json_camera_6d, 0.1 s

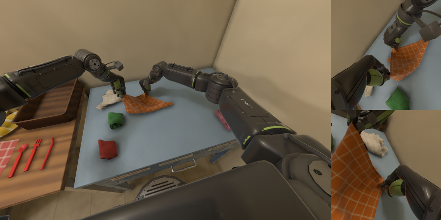R -120 -111 737, 0 62 78, -85 -41 32, 0, tips 12 45 123, 21 43 123, 2 52 125, -13 47 121, -27 49 109. L -226 -79 600, 9 81 58, -17 59 -79, 0, tips 14 -44 124, 22 -52 126, 5 -44 124, -13 -47 122, -27 -49 110. Base. Head -15 52. Camera 1374, 0 -61 -79
{"right": {"position": [-0.120, -0.111, 0.737], "rotation": [-0.522, 0.669, -0.530, -0.853, -0.411, 0.322], "gripper": 0.000, "thumb": [0.012, 0.045, 0.123], "index": [0.021, 0.043, 0.123], "middle": [0.002, 0.052, 0.125], "ring": [-0.013, 0.047, 0.121], "little": [-0.027, 0.049, 0.109]}, "left": {"position": [-0.226, -0.079, 0.600], "rotation": [0.982, 0.028, -0.184, -0.166, 0.586, -0.793], "gripper": 0.000, "thumb": [0.014, -0.044, 0.124], "index": [0.022, -0.052, 0.126], "middle": [0.005, -0.044, 0.124], "ring": [-0.013, -0.047, 0.122], "little": [-0.027, -0.049, 0.110]}, "base": [0.000, 0.000, 0.000], "head": [-0.263, 0.909]}

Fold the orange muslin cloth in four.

{"right": {"position": [-0.118, -0.113, 0.732], "rotation": [-0.522, 0.668, -0.531, -0.853, -0.410, 0.323], "gripper": 0.000, "thumb": [0.021, 0.083, 0.098], "index": [0.017, 0.023, 0.111], "middle": [0.005, 0.037, 0.118], "ring": [-0.013, 0.047, 0.121], "little": [-0.027, 0.049, 0.109]}, "left": {"position": [-0.225, -0.079, 0.600], "rotation": [0.983, 0.028, -0.183, -0.165, 0.586, -0.793], "gripper": 0.000, "thumb": [0.022, -0.085, 0.097], "index": [0.019, -0.025, 0.112], "middle": [0.005, -0.035, 0.118], "ring": [-0.013, -0.048, 0.122], "little": [-0.027, -0.049, 0.110]}, "base": [0.000, 0.000, 0.000], "head": [-0.265, 0.909]}
